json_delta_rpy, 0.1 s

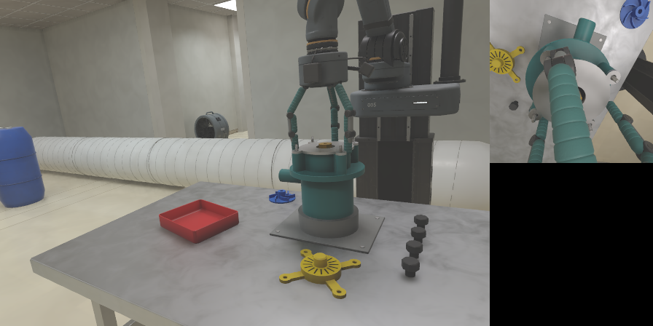R 519 -48 953, 0 0 -100, -50 -87 0, 118. Camera 1204 192 1104, -81 -54 -23, -54 84 -9

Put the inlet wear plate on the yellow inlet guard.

{"arm": {"position": {"x": 0.0, "y": 0.1, "z": 2.7}, "grip": 0.84}}
